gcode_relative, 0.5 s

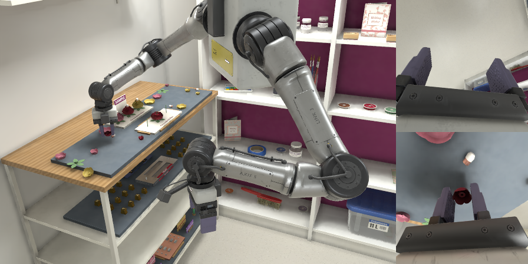R 476 -324 64, 0 0 -100, -100 4 0, 29. L 267 363 112, 0 0 -100, 0 -100 0, 94. Base. Camera 462 1119 742, -22 -87 -45, -96 27 -4

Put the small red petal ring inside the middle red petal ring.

T1 G91 G1 X-77.5 Y-45.4 Z40.8 A-0.2 B0.1 C8.3 S28.5
